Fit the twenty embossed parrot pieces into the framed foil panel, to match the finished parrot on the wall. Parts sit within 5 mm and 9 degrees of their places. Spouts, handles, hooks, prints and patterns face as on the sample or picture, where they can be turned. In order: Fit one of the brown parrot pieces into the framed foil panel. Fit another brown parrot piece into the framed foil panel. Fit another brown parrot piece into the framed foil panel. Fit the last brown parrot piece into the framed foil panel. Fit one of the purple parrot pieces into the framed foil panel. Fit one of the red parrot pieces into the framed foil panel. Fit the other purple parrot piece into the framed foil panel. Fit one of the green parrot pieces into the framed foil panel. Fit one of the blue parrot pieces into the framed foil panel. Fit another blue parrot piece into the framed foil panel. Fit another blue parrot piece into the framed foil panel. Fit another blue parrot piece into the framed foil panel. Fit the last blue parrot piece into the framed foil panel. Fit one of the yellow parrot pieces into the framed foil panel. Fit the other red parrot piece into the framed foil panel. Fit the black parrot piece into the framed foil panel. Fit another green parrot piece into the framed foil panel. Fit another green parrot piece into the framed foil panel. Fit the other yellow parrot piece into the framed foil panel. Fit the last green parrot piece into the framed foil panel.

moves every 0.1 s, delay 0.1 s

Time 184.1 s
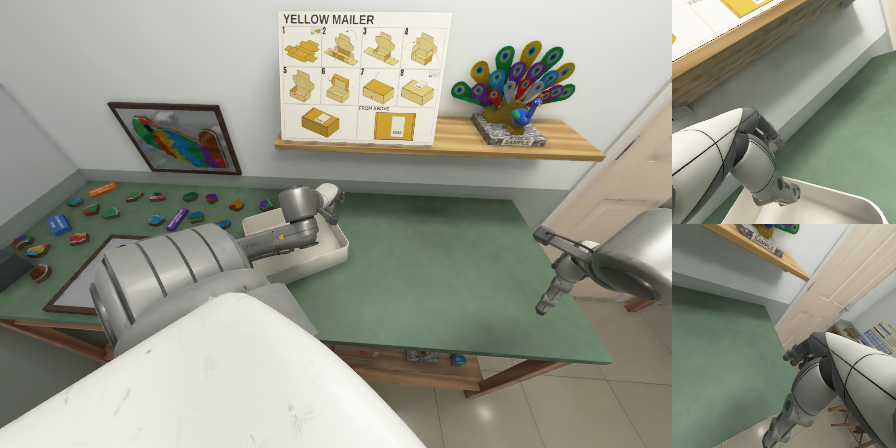C547 R602603306500600500576500564104t509490633i525612635m507613635r489613631e637551220 L501636391517594529465533412038t513486634i516411636m507453580r489456571e406616317 E550547

L511514529507476498500
L507521529500477499500
L503524527492480499500
L500523525485483499500
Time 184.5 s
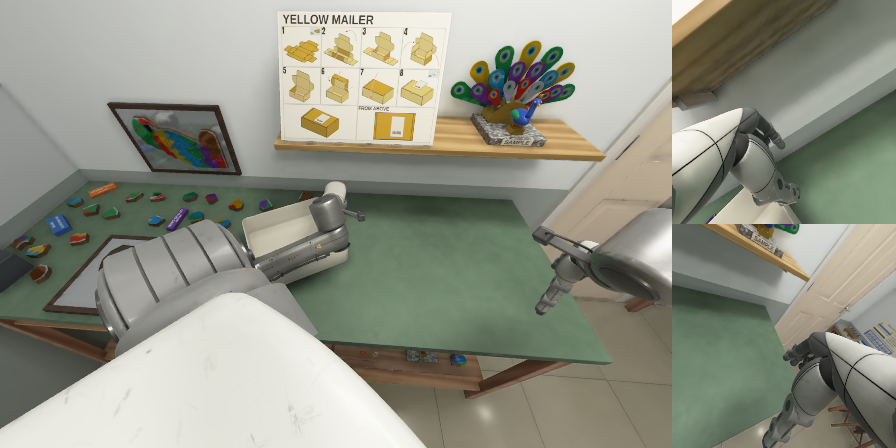C547 R602603306500600500576500564104t509490633i525612635m507613635r489613631e637551221 L506642405508591541498541409038t513486634i516411636m507453580r489456571e428631316 E550547

L498522523482485497500
L497521522481485496500
L496521523482485495500
L495519525484484495500
